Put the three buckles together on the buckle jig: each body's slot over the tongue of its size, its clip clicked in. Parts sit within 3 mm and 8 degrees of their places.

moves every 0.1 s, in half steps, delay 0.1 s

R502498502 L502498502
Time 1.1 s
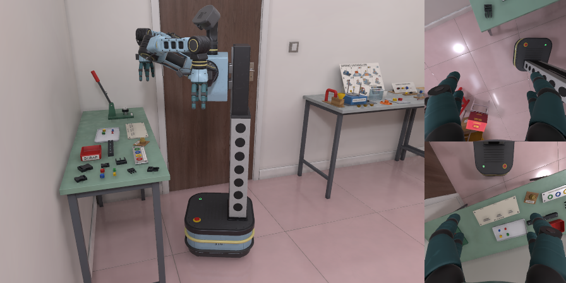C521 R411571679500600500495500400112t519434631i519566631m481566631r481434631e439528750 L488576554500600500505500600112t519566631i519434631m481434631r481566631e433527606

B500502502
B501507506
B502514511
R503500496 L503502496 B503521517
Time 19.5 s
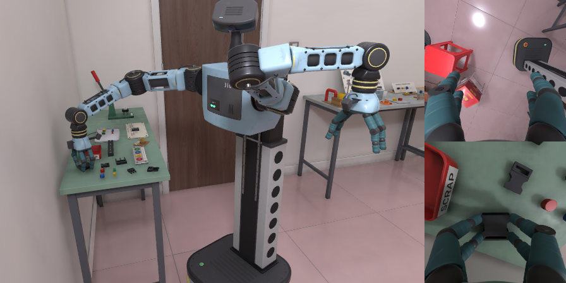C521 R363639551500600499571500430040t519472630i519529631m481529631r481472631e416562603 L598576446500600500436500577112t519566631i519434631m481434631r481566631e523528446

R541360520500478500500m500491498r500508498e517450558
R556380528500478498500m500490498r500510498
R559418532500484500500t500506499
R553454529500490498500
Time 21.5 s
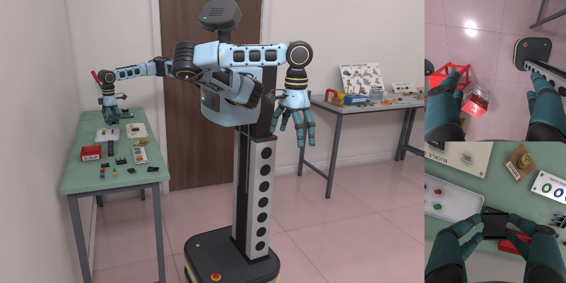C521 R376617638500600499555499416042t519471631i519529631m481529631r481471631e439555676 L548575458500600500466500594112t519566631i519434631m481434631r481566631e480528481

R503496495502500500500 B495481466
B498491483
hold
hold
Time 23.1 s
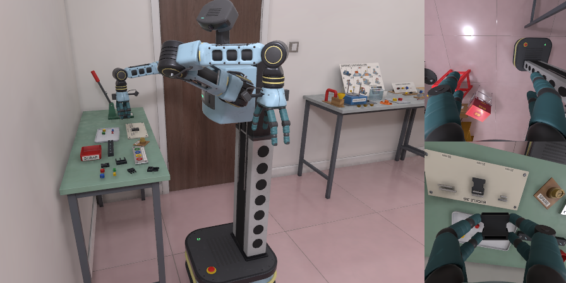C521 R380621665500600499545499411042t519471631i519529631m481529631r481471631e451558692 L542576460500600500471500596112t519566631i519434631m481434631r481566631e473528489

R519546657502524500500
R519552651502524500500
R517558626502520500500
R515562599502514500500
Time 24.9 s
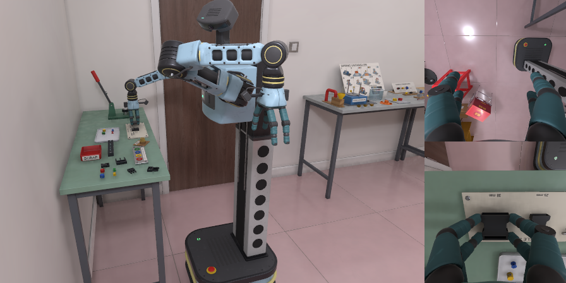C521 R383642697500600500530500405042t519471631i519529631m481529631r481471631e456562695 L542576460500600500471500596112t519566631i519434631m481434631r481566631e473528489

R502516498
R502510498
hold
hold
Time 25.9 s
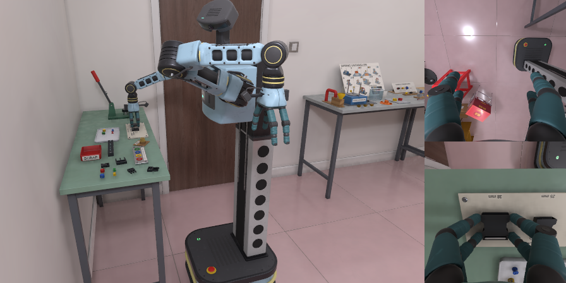C521 R383644697500600500530500405047t519468631i519532631m481531631r481468631e455562694 L542576460500600500471500596112t519566631i519434631m481434631r481566631e473528489

Ri500504500r500495500
hold
Rr500499500
hold
R502492498
R502470498
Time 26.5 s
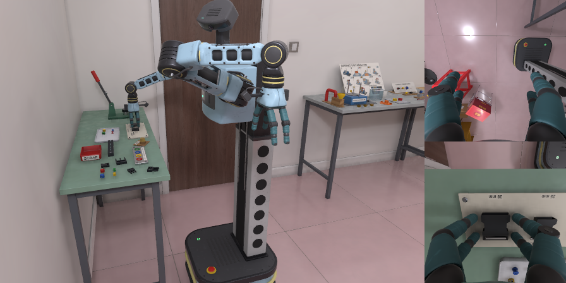C521 R383644697500600500530500405055t519464631i519535631m481536631r481464631e455562694 L542576460500600500471500596112t519566631i519434631m481434631r481566631e473528489

R502444490500498500500
R507426455500490500500
R512422411500480500500
R519438367500462500500
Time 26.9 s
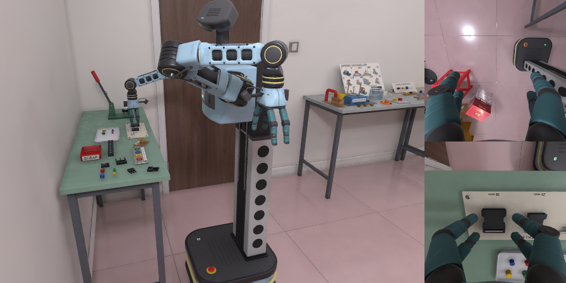C521 R384636694500600500533500405055t519464631i519535631m481536631r481464631e458560696 L542576460500600500471500596112t519566631i519434631m481434631r481566631e473528489

R522460339500448500500
R525480324500436500500e476492487 Le500500500
R525492317500430500500e458492477
R525496317498428500500e446492467
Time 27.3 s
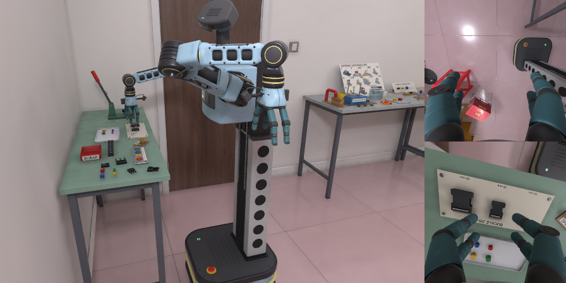C521 R387630665499600501561501421055t519464631i519535631m481536631r481464631e456559695 L542576460500600500471500596112t519566631i519434631m481434631r481566631e473528489

R527498316498428498500e433492456
R527500316498428498500e424494444
R527500314498428498500e420492433
R527500316498426500500e414494419
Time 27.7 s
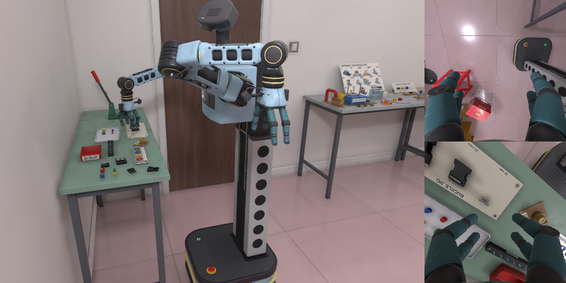C521 R391629636500600501587501451055t519464631i519535631m481536631r481464631e445558687 L542576460500600500471500596112t519566631i519434631m481434631r481566631e473528489

R527500316498426500500e413494405
R527500316498428500500e414494389
R527500314498428500500
R527500314498428500500
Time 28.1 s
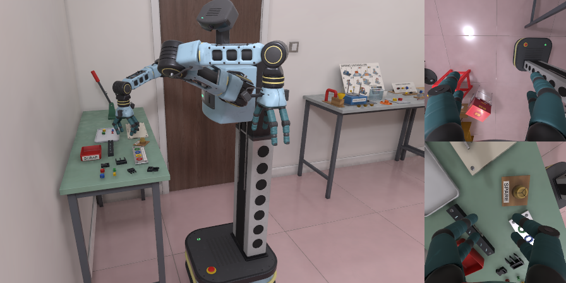C521 R394629607500600501599500489055t519464631i519535631m481536631r481464631e431557671 L542576460500600500471500596112t519566631i519434631m481434631r481566631e473528489

R527502316498428500500
R527504316498432500500e451508349
R528510322498440500500e464508346
R526522342498454500500
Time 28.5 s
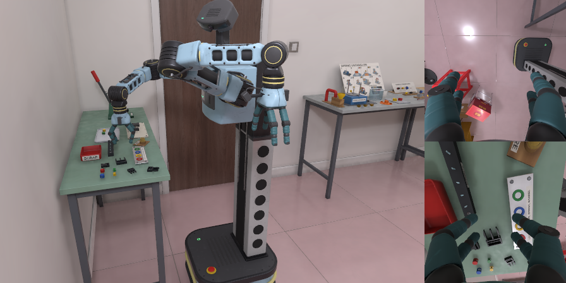C521 R398630578500600501596499526055t519464631i519535631m481536631r481464631e422558648 L542576460500600500471500596112t519566631i519434631m481434631r481566631e473528489

R520534371498470502500
R515544415498484502500
R509544455
R503534484
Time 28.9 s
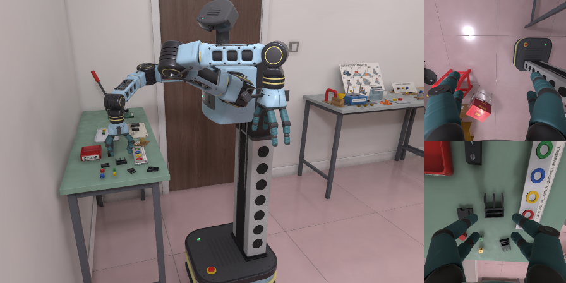C521 R400636561500600501592499539055t519464631i519535631m481536631r481464631e421562632 L542576459500600500471500596112t519566631i519434631m481434631r481566631e473528489

hold
hold
hold
hold
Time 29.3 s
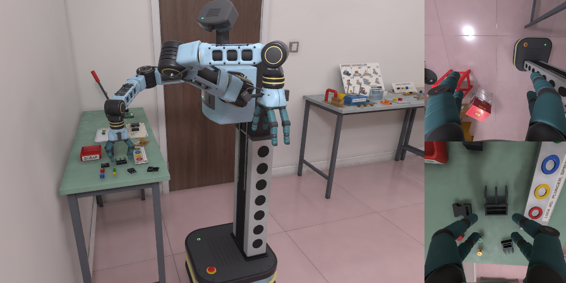C521 R400638560500600501592500539055t519464631i519535631m481536631r481464631e421563631 L542576460500600500471500596112t519566631i519434631m481434631r481566631e473528489

hold
hold
R501500504
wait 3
R504512503
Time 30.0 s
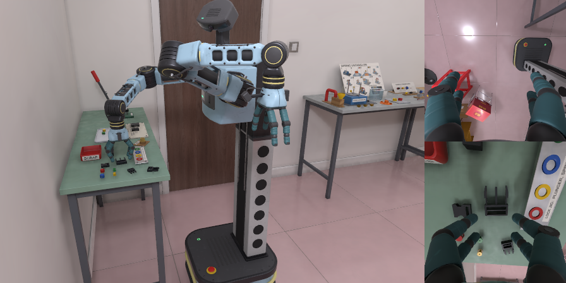C521 R400639560500600501592500539055t519464631i519535631m481536631r481464631e421563631 L542576460500600500471500596112t519566631i519434631m481434631r481566631e473528489

R505526503498498500500
R505538503
R505540503t500506500i500494500m500494500r500506500
R504532503t500512500i500488500m500488500r500512500
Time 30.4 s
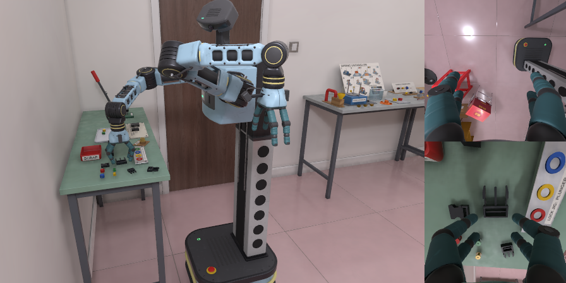C521 R401643560500600500592500540055t519464631i519535631m481536631r481464631e422566631 L542576460500600500471500596112t519566631i519434631m481434631r481566631e473528489

R502524502t500512500m500488500r500512500
Rt500503499i500494499m500494499r500506499
Rt500506498i500488497m500491497r500510497
Rt500511497i500480494m500485495r500515495
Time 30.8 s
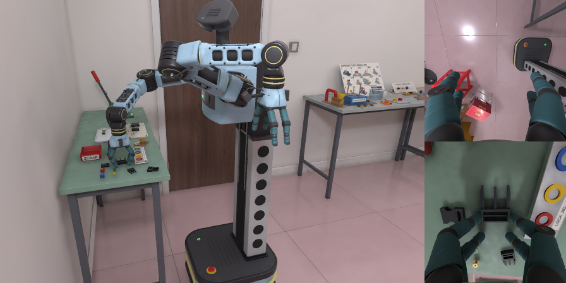C521 R401646560500600500592500540042t519471631i519530631m481525631r481475631e422567630 L542576460500600500471500596112t519566631i519434631m481434631r481566631e473528489

hold
Rt500515497i500478494m500487496r500512496
R502498502m500493498r500507498
R501476504r500503499
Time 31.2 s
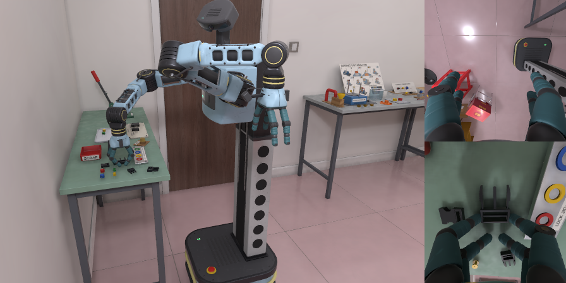C521 R401646560500600500592500540040t519472630i519528631m481509626r481490626e422567630 L542576460500600500471500596112t519566631i519434631m481434631r481566631e473528489

R502448511498506500500i500478494m500499500r500501500e495470513
R502418541500526500500
R505406578500552500500
R506422611500584498500
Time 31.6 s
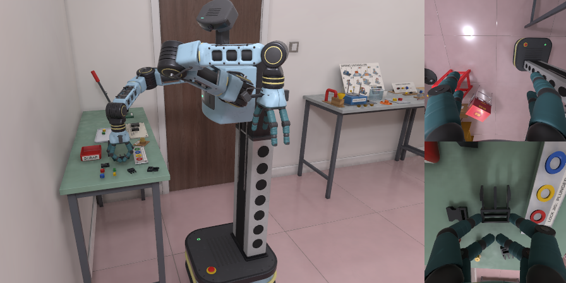C521 R401636565500600500596500529040t519472631i519529631m481508626r481491626e421561637 L542576459500600500471500596112t519566631i519434631m481434631r481566631e473527489

R506448630500608498500
R508472634500626498500e527480622 Le500502502
R508488634500634498500e536486617
R508494632500636498500e544492615
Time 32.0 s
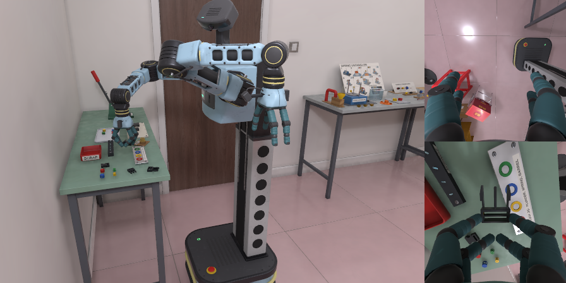C521 R402630586500600499594500467040t519472631i519529631m481508626r481491626e425557657 L542576460500600500471500596112t519566631i519434631m481434631r481566631e473527489

R508498632500638498500e552496608
R508500632500638498500
R508500632500638498500
R508500632503638496500
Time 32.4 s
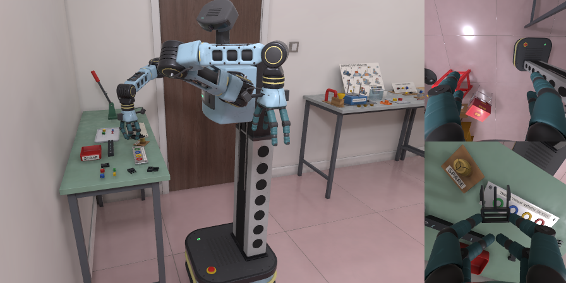C521 R402629604499600499554499416040t519472631i519529631m481508626r481491626e434557675 L542576460500600500471500596112t519566631i519434631m481434631r481566631e473528489

R508500632503636496500
R510500633502636498500
R510500633500636498500
R508500632500636498500
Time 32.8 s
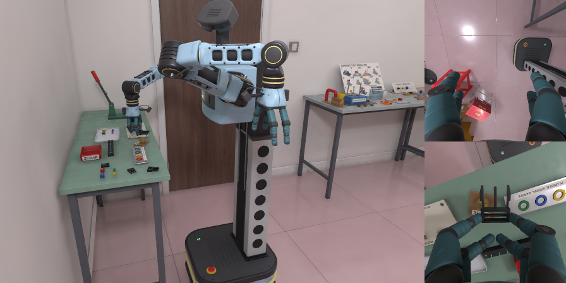C521 R403630625500600499481499402040t519472631i519529631m481508626r481491626e447559689 L542576460500600500471500596112t519566631i519434631m481434631r481566631e473528489

R508500630502636498500
R508500630502636498500
R508500630502636498500
R508500630502636500500
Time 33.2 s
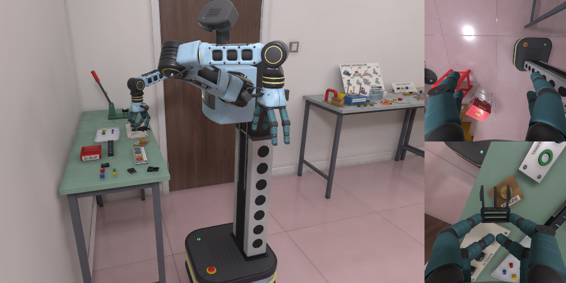C521 R404630646500600499418500442040t519472631i519529631m481508626r481491626e462560698 L542576460500600500471500596112t519566631i519434631m481434631r481566631e473528489

R509500628502636500500
R508500630502636500500e569508522 Le498500502
R509500628502636500500e562508517
R507500628502636500500e555512511
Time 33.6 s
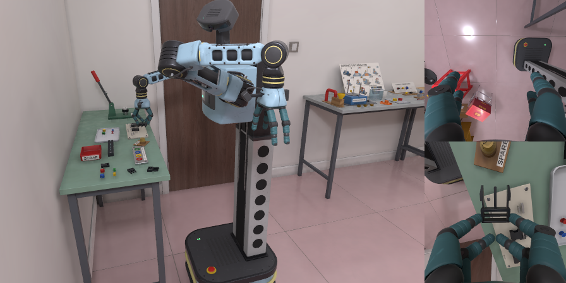C521 R405630670500600499403500524040t519472631i519529631m481508626r481491626e474561702 L542576460500600500471500596112t519566631i519434631m481434631r481566631e473528489

R508502630500634498500
R509510637500630498500
R510520641502622498500
R509542626502596500500
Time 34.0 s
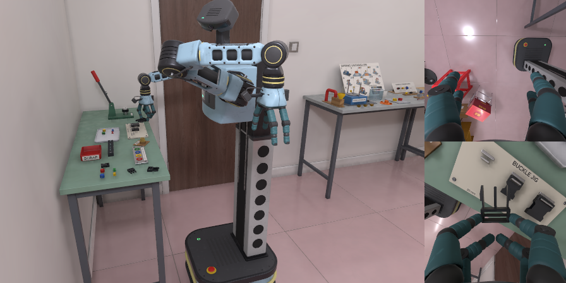C521 R406631689501600499437501578040t519472631i519529631m481508626r481491626e480562703 L542576460500600500471500596112t519566631i519434631m481434631r481566631e473528489

R508560602502566500500
R505564564
R504556531502514500500
R502536511
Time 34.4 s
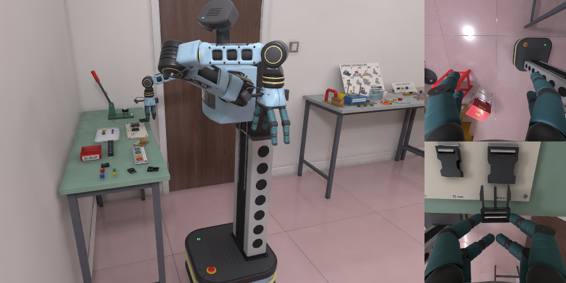C521 R407640704501600499470502595040t519472631i519529631m481508626r481491626e479562703 L542576460500600500471500596112t519566631i519434631m481434631r481566631e473528489

hold
hold
R502500498502500502500
hold
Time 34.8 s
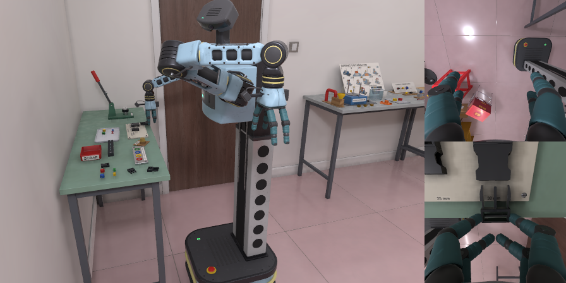C521 R407643705500600499470501595040t519472631i519529631m481508626r481491626e479562703 L542576460500600500471500596112t519566631i519434631m481434631r481566631e473528489

hold
hold
R499498496500500498500
R497498495501500496500
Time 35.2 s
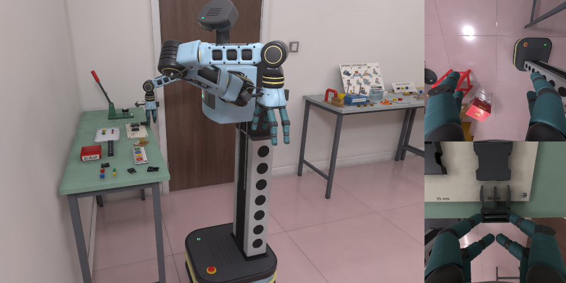C521 R407643705500600500470500596040t519472631i519529631m481508626r481491626e479562703 L542576460500600500471500596112t519566631i519434631m481434631r481566631e473528489

R497498493501500494500
hold
R497498495
R495498497
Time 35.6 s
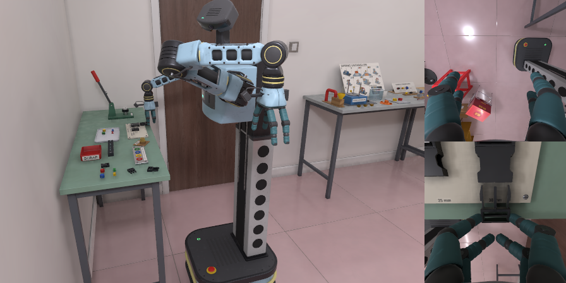C521 R406643704503600500470501596040t519472631i519529631m481508626r481491626e477561703 L542576460500600500471500596112t519566631i519434631m481434631r481566631e473528489

R491498496
R485498495
R475500491500500502500
R468502487499500504500t500510498i500483496
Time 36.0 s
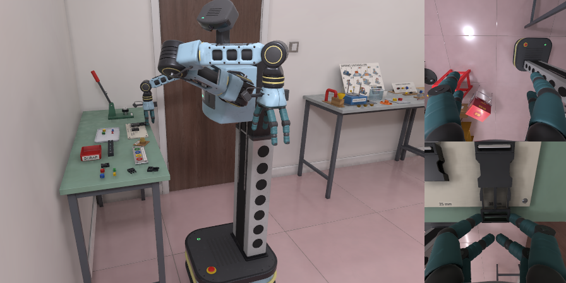C521 R403643703503600500470501596040t519472631i519529631m481508626r481491626e474561702 L542576460500600500471500596112t519566631i519434631m481434631r481566631e473528489

R466502487t500503499i500494499
R466502487499500504500t500499500i500501500m500501500r500499500
R477500491499500504500t500497500i500503500m500503500r500497500
R491498496t500495500i500505500m500506501r500494501
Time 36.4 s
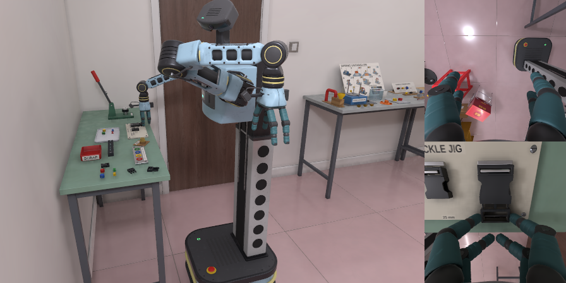C521 R398644701501600499471501596045t519470631i519531631m481510626r481490626e469561701 L542576460500600500471500596112t519566631i519434631m481434631r481566631e473528489

R514498503t500491500i500509500m500519504r500481504
R531498508502500500500t500505500i500495500m500509505r500491505
R535498511502500500500t500511500i500488500
R527500507i500488500
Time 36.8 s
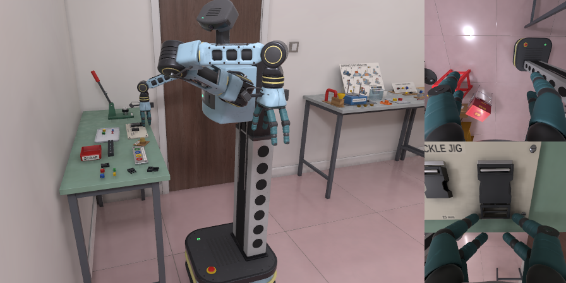C521 R401644702500600500470500596043t519471631i519530631m481521630r481479630e473561702 L542576460500600500471500596112t519566631i519434631m481434631r481566631e473528489

Rt500504500i500495500m500501501r500499501
Rt500504499i500493498m500491498r500509498
R500498500t500504500i500495500m500499500r500501500
Rt500504500i500493499m500495499r500506499
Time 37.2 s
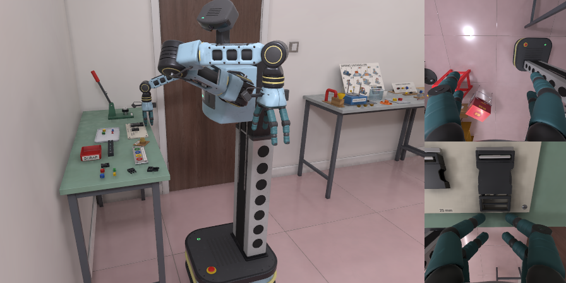C521 R403644703500600500470500596026t519479630i519521630m481517630r481483630e474561702 L542576460500600500471500596112t519566631i519434631m481434631r481566631e473528489

R498498498t500502501i500498501m500503501r500497501
R498498498t500503499i500495499m500496499r500504499
Rt500500501i500501501m500503501r500496501
Rm500503501
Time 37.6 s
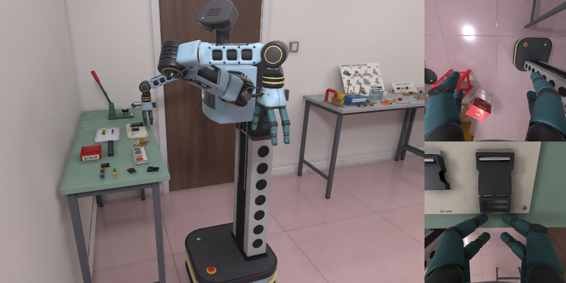C521 R402644703500600500470500596020t519481630i519518630m481516630r481484630e473561702 L542576460500600500471500596112t519566631i519434631m481434631r481566631e473528489

Rt500499501r500496501
Rt500499500
Ri500501500
Rt500499500
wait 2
R503498496
hold
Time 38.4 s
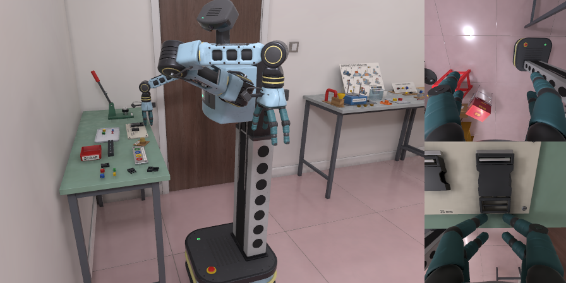C521 R402644703500600500470500596023t519480631i519520631m481520631r481480631e473561702 L542576460500600500471500596112t519566631i519434631m481434631r481566631e473528489

hold
hold
hold
R496500499
R492500498
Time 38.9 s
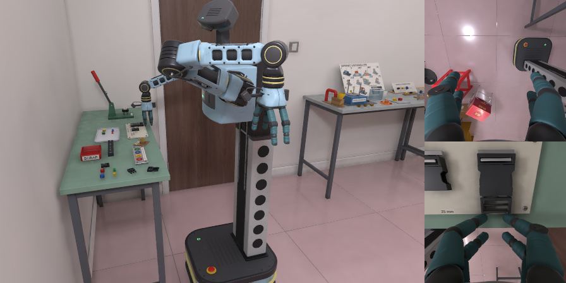C521 R402644702500600500470500596024t519480631i519520631m481520631r481480631e473561702 L542576460500600500471500596112t519566631i519434631m481434631r481566631e473528489

R486500497
R483500494
R479500494
R475500491
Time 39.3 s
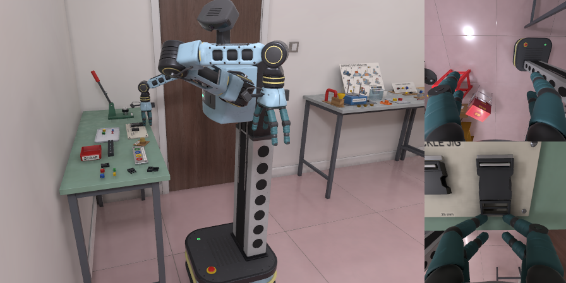C521 R401644702501600500471500596024t518480631i519520631m481520631r481480631e471561701 L543576460500600500471500596112t519566631i519434631m481434631r481566631e473528489

R471500490
R469500490
R469500490t502500500
R472500488499498504500
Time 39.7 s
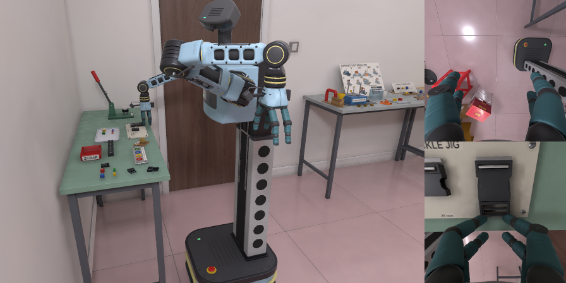C521 R400644702501600500471500596023t517479631i519519631m481520631r481480631e469561701 L543576460500600500471500596112t519566631i519434631m481434631r481566631e473528490

R485500493
R498500498t502501500i500502500
R510500500t502501500e529506506
R518500504e533508509
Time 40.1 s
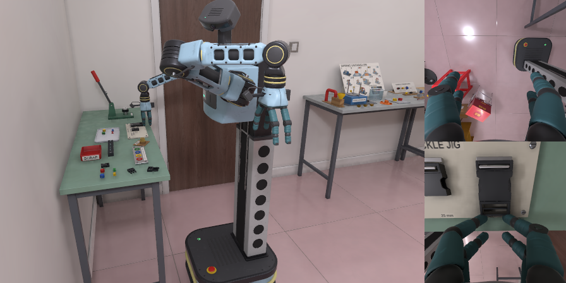C521 R401644702500600500470500595024t518480631i519520631m481520631r481480631e471561701 L543576460500600500471500596112t519566631i519434631m481434631r481566631e473528490

R518500504t502500500
hold
hold
Ri500499500
